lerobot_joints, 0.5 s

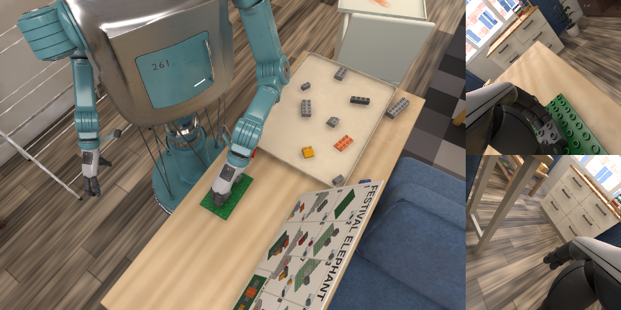R joints -56 -12 19 118 -8 -22 31, 90 -346 695, 0 0 -100, 77 -64 0, 96, tips 15 -12 123, 21 106 124, 4 106 125. L joints 27 12 -48 99 32 -67 -11, 401 -27 805, -1 -2 -100, -48 88 -1, 27, tips 15 -24 124, 24 -65 125, 7 -65 125. Torso joints 331. Base. Camera 754 -171 1658, -46 24 -86, 50 87 -3
{"right_j1.pos": -55.6, "right_j2.pos": -11.9, "right_j3.pos": 18.9, "right_j4.pos": 117.8, "right_j5.pos": -8.3, "right_j6.pos": -21.9, "right_j7.pos": 30.9, "right_grip.pos": 100, "right_thumb_x.pos": 15.0, "right_thumb_y.pos": -12.0, "right_thumb_z.pos": 123.1, "right_index_x.pos": 21.2, "right_index_y.pos": 105.7, "right_index_z.pos": 124.2, "right_middle_x.pos": 4.1, "right_middle_y.pos": 106.2, "right_middle_z.pos": 125.3, "left_j1.pos": 26.8, "left_j2.pos": 11.9, "left_j3.pos": -48.1, "left_j4.pos": 99.4, "left_j5.pos": 31.5, "left_j6.pos": -67.1, "left_j7.pos": -10.9, "left_grip.pos": 28, "left_thumb_x.pos": 14.7, "left_thumb_y.pos": -23.5, "left_thumb_z.pos": 124.3, "left_index_x.pos": 23.7, "left_index_y.pos": -64.9, "left_index_z.pos": 125.2, "left_middle_x.pos": 6.5, "left_middle_y.pos": -65.3, "left_middle_z.pos": 124.6, "t1.pos": 331.3, "forward.pos": 0.0, "left.pos": 0.0, "turn_left.pos": 0.0}

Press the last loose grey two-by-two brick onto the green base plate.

{"right_j1.pos": -55.7, "right_j2.pos": -11.9, "right_j3.pos": 18.9, "right_j4.pos": 117.8, "right_j5.pos": -8.3, "right_j6.pos": -21.9, "right_j7.pos": 30.9, "right_grip.pos": 100, "right_thumb_x.pos": 15.0, "right_thumb_y.pos": -11.9, "right_thumb_z.pos": 123.1, "right_index_x.pos": 21.2, "right_index_y.pos": 105.6, "right_index_z.pos": 124.3, "right_middle_x.pos": 4.0, "right_middle_y.pos": 106.1, "right_middle_z.pos": 125.3, "left_j1.pos": 27.3, "left_j2.pos": 12.0, "left_j3.pos": -47.8, "left_j4.pos": 101.4, "left_j5.pos": 31.6, "left_j6.pos": -68.9, "left_j7.pos": -9.9, "left_grip.pos": 39, "left_thumb_x.pos": 14.5, "left_thumb_y.pos": -17.4, "left_thumb_z.pos": 124.4, "left_index_x.pos": 23.8, "left_index_y.pos": -72.7, "left_index_z.pos": 125.3, "left_middle_x.pos": 6.5, "left_middle_y.pos": -72.7, "left_middle_z.pos": 124.8, "t1.pos": 331.3, "forward.pos": 0.0, "left.pos": 0.0, "turn_left.pos": 0.0}
